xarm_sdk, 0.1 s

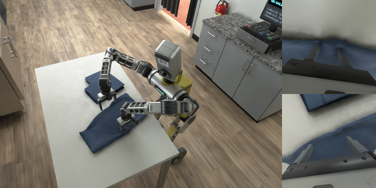R 418 -196 858, -1 9 -100, -100 -7 0, 110. L 408 18 818, 0 -3 -100, 100 5 0, 58. Base. Camera 814 678 1937, -43 -55 -72, -80 59 3
right.set_servo_cartesian([417.9, -196.2, 857.7, 179.9, 5.4, -86.2])
right.set_gripper_position(848)
left.set_servo_cartesian([407.7, 17.5, 817.9, 180.0, 1.9, 92.7])
left.set_gripper_position(445)
base.move(0.0, 0.0, 0.0)

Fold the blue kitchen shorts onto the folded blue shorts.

right.set_servo_cartesian([415.4, -186.9, 857.8, 180.1, 2.9, -87.2])
right.set_gripper_position(850)
left.set_servo_cartesian([407.4, 17.6, 815.9, 180.0, 1.9, 92.7])
left.set_gripper_position(446)
